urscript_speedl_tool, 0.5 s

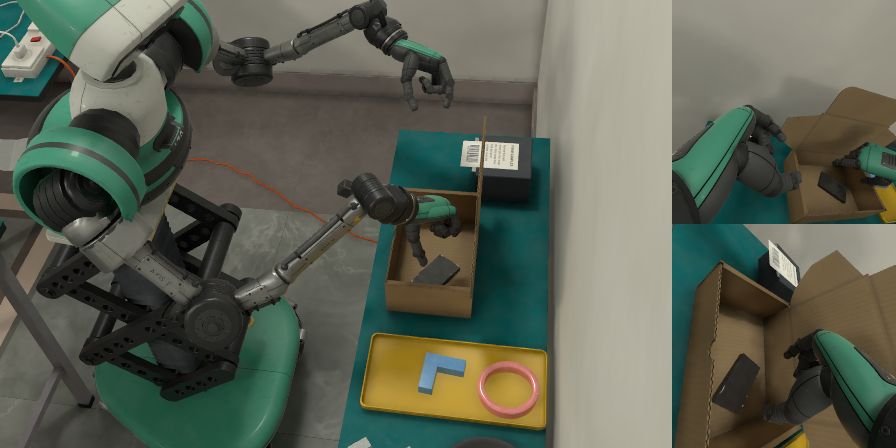R 84 1132 932, 24 95 -21, 70 -2 72, 49, tips 15 4 125, 15 91 127, 6 44 74, -10 40 66, -21 39 60. L 89 1006 1179, 2 55 -83, -100 1 -2, 29, tips 15 -16 124, 15 -77 125, 6 -43 74, -10 -40 66, -22 -39 59. Base. Camera 1236, -7 75 66, 100 9 0

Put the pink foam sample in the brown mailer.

speedl(in_tool([-0.118, -0.153, 0.002, 0.00, 0.00, 0.00]), a=5) # right
rq_move(179) # right
set_thumb([0.001, 0.022, 0.000]) # right
set_index([0.000, -0.031, 0.000]) # right
set_middle([0.000, 0.000, 0.000]) # right
set_ring([0.000, 0.000, 0.000]) # right
set_little([0.000, 0.000, 0.000]) # right
speedl(in_tool([0.000, 0.000, 0.000, 0.00, 0.00, 0.00]), a=5) # left
rq_move(179) # left
set_thumb([0.000, 0.000, 0.000]) # left
set_index([0.000, 0.000, 0.000]) # left
set_middle([0.000, 0.000, 0.000]) # left
set_ring([0.000, 0.000, 0.000]) # left
set_little([0.000, 0.000, 0.000]) # left
set_base([0.000, 0.000, 0.000])
